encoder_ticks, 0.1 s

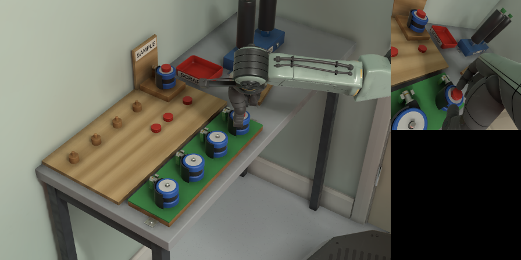R joints -21 -3 104 -38 -103 90, 460 8 80, 0 -1 -100, 21 -98 1, 22, tips 22 28 128, 21 87 136, 8 52 89, -13 49 80. Torso joints 719. Base. Camera 196 1219 1071, 23 -73 -64, -96 -29 0
1814,2010,3226,1613,875,3075,22,22,28,128,21,87,136,8,52,89,-13,49,80,719,0,0,2048

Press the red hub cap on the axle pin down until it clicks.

1869,2058,3185,1619,896,3041,23,22,28,128,21,88,135,8,52,89,-13,49,79,719,0,0,2048
